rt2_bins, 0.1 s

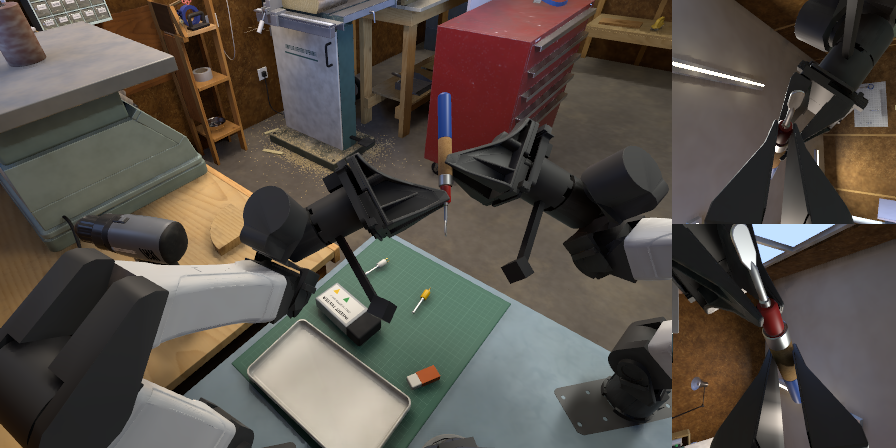R 239 -45 327, 34 80 49, -62 -21 76, 14. L 206 -21 302, 4 -92 40, 51 -32 -80, 11. Camera -136 141 600, 74 -8 -67, -17 -98 -6

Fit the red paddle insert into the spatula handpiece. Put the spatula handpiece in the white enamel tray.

0 128 128 128 128 128 128 240 128 128 129 127 127 129 145
